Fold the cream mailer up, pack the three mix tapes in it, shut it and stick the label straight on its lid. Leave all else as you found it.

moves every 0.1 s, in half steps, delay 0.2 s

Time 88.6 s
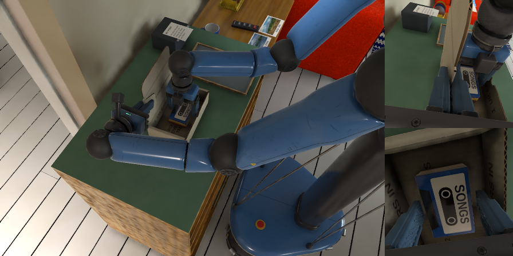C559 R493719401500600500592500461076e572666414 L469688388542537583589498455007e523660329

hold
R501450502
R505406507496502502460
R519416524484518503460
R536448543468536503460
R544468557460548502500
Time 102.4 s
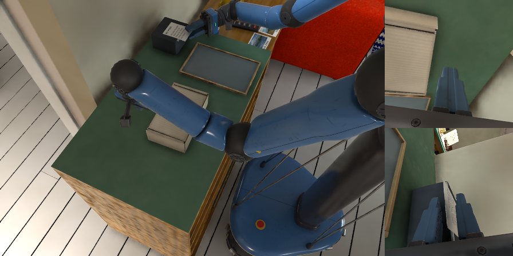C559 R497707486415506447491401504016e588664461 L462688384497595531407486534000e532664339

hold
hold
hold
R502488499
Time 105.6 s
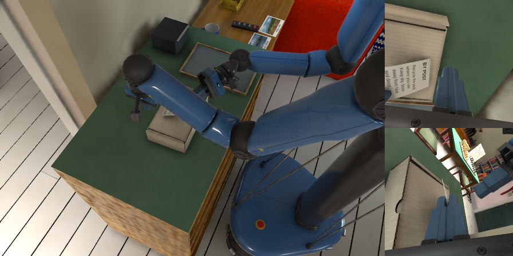C559 R496698392423523440461409515004e621678421 L469694389497598521407489536000e536666342

R506528498497500493500 L547556532476502500500
R504518498 L526534519485502500500
L507510506
hold
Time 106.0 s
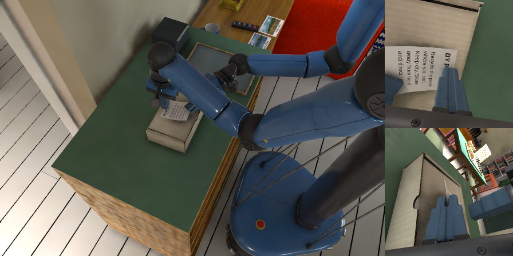C559 R498705391426525438456412517004e620678422 L480705397497600502408496539000e542667348

hold
hold
hold
hold
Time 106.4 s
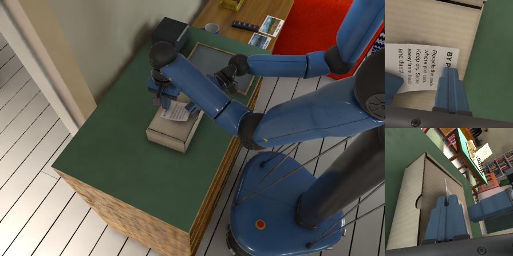C559 R498705391426525438456412516004e620678421 L480706397497600501408497539000e543667348

hold
R498500496500504500500 L500504500
R498498494500506500500 L500510500
R500498496500504500500 L502514499
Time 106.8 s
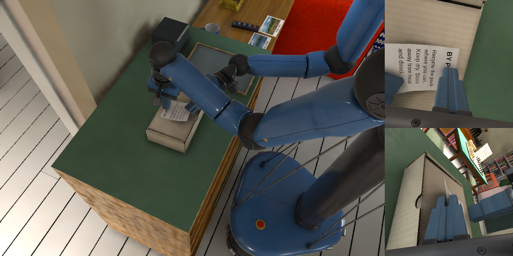C559 R498705391425525438456412517004e620678421 L480706397497600501408497539000e543667348

L502516499
L500518500
R500500500500500500510 L500516500
R500500500500500500506 L500510500
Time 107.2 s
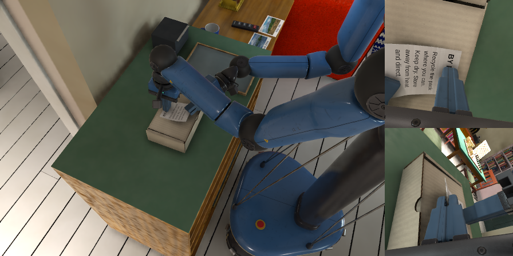C559 R498705390424525440457412518004e621678422 L480709397497600501408497539000e543667348

hold
hold
hold
hold
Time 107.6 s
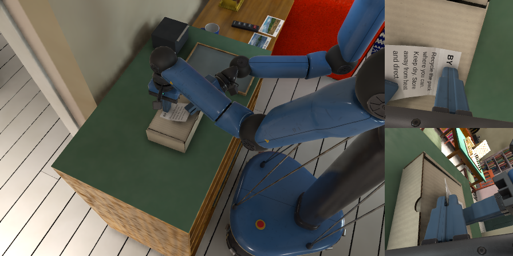C559 R498705390424525440457412518010e621678422 L480710397497600501408497539000e543667348

R504498505
R521492517
R540486533 L499508498
R545480539502500499500 L501508497
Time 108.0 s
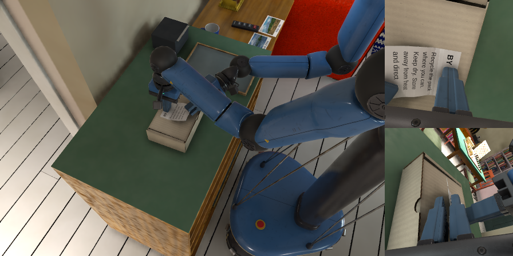C559 R498704391424525440457412518010e621678422 L480710397497600501408497539000e543667348

R542480541506500499500 L503506497
R531482541528494499500 L508494494
R522484541549488496540 L514484492
R517484545557486495500 L524488490
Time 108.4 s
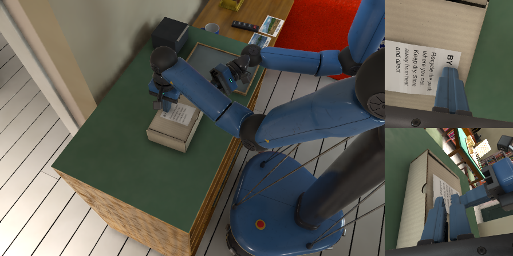C559 R508701400424529441456411513010e630677419 L480710397497600501408497539000e543668348

R516484547559486494500 L529502487
R514484546560488493500 L522514490
R515484546560488493500 L507518497
R514486546559486494500 L500514500
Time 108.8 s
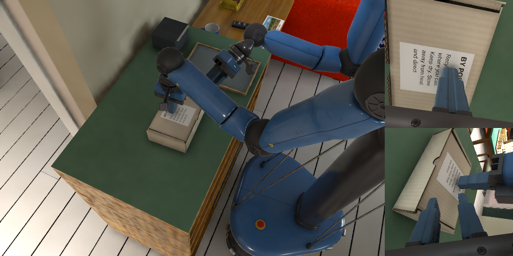C559 R512697410432555452454417470036e629677418 L485709394497600501408497539000e547670345

R513486545556486493500 L502506499
R510488537546490495500 L507494497
R507492525533492496500 L517484493
R504496514517496499500 L526486489
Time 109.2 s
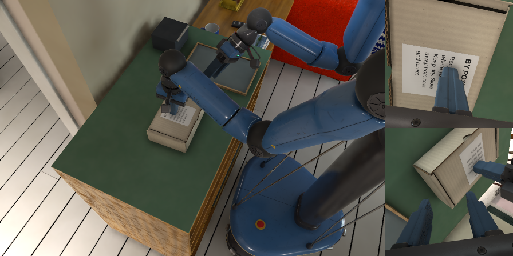C559 R516694420438574474455440434050e626678420 L486710394497600501408497539000e548670345

L532500488
R502498499500500500500 L522514490
L507520497
L500516500
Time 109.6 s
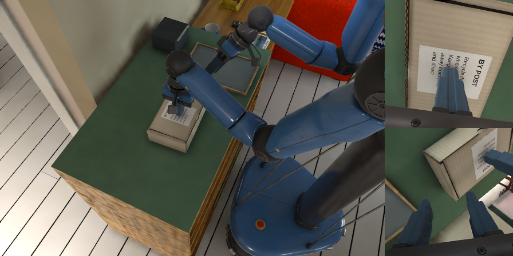C559 R516693422439577481457448426050e625678420 L492709392497600501408497539000e552672342

L500506500
L506494498
L515482494
L524486490
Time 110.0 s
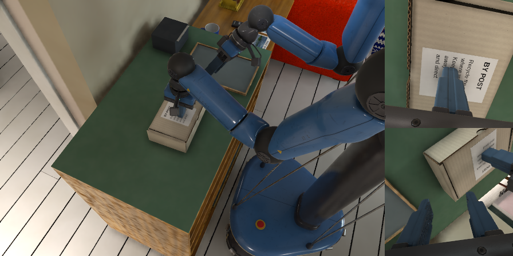C559 R516693422439577481457448426050e625678420 L492710392497600501408497539000e553673341

L529502487
L522514490
L507520497
L500514500
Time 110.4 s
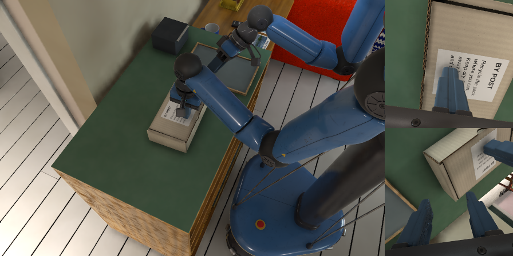C559 R516693422439577481457448427050e625678420 L497709389497600501408497539000e556674339

hold
L500508500
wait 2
L491474484509494505540
L483442466517486508540
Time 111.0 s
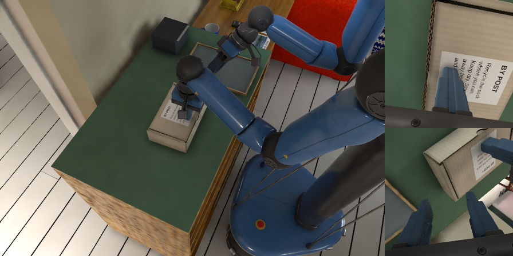C559 R516693422439577481457448427050e625678420 L498711389497600501408496539000e557674338

L473440442522476506540
L463460420523470503540
L459468411524468500534
L458468414523466499500
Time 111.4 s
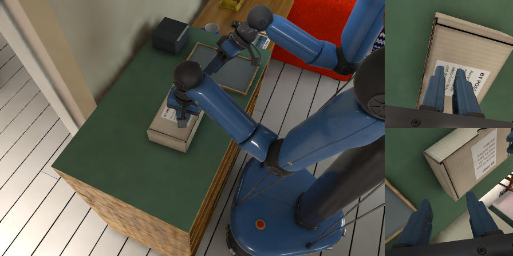C559 R516693422439577481457448427050e625678420 L493701380491599514404488525024e559676334

L459468415523466499500
L460472417522468499500
L468476431517474499500
L477482451513482499500
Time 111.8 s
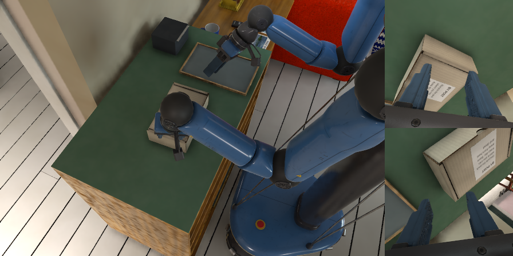C559 R516693422439577481457448427050e625678420 L484694360487595529401487498050e560676327

L489490474506490499500
hold
hold
hold
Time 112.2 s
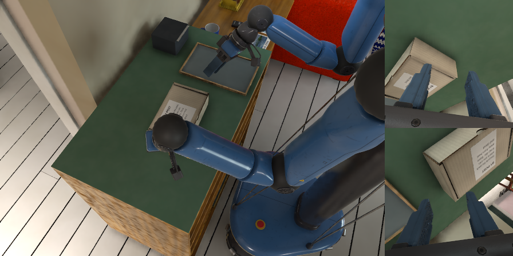C559 R516693422439577481457448427050e625678420 L480690351483592535402488485050e558676323

hold
hold
L500500500
hold
hold
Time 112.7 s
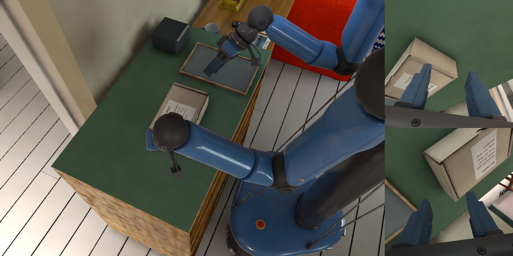C559 R516693422439577481457448427050e625678420 L480690351483592535402488485050e558676323

hold
hold
hold
hold
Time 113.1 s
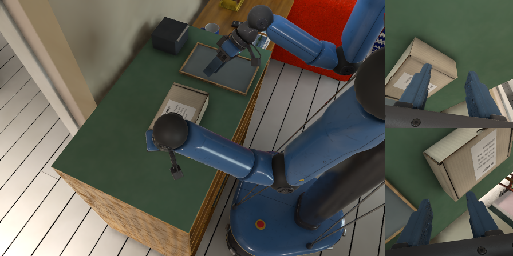C559 R516693422439577481457448427050e625678420 L480690351483592535402488485050e558676323

hold
hold
hold
hold
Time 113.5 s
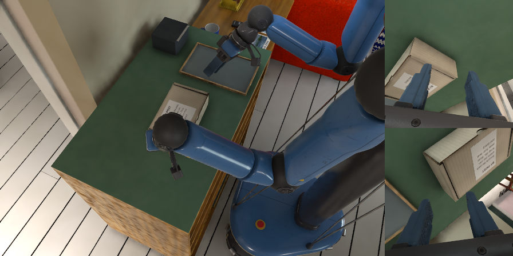C559 R516693422439577481457448427050e625678420 L480690351483592535402488485050e558676323

done
